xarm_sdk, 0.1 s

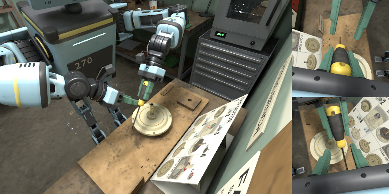R 463 -65 259, 35 70 -62, 93 -15 34, 46. L 475 -11 255, 16 -65 -74, -93 16 -34, 31. Base. Camera 807 -335 694, -50 51 -69, 73 69 -2
right.set_servo_cartesian([462.8, -65.2, 259.2, 151.0, -44.6, 102.1])
right.set_gripper_position(359)
left.set_servo_cartesian([475.5, -10.7, 255.1, -155.8, -35.3, -114.2])
left.set_gripper_position(243)
base.move(0.0, 0.0, 0.0)

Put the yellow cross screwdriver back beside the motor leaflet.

right.set_servo_cartesian([465.9, -60.4, 255.8, 151.7, -44.5, 101.1])
left.set_servo_cartesian([475.4, -10.6, 254.8, -155.9, -35.3, -114.1])
left.set_gripper_position(3)
